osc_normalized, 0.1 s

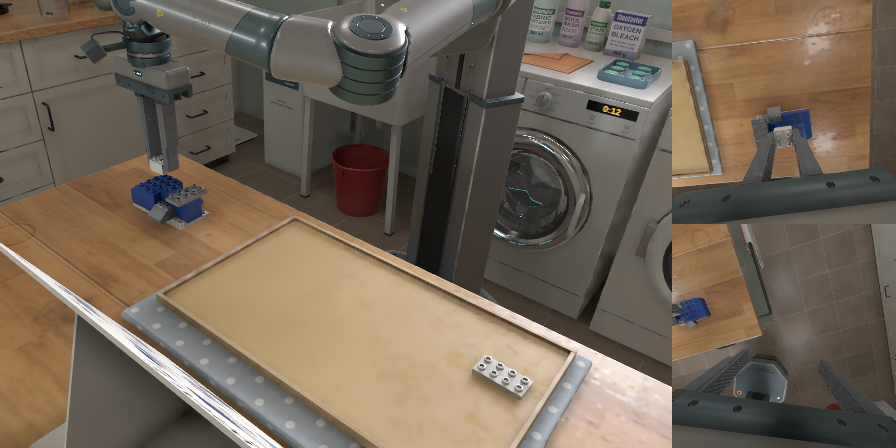R 654 -151 1114, 0 0 -100, 0 -100 0, 128. L 701 201 959, 0 1 -100, 45 -89 -1, 31. Base. Camera 848 1099 1390, -40 -75 -53, -89 45 4

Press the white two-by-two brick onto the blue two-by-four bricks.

[0.000, 0.000, 0.000, 0.000, 0.000, 0.000, -1.00, 0.001, -0.004, -0.030, 0.000, -0.005, 0.002, 0.72, 0.000, 0.000, 0.000]
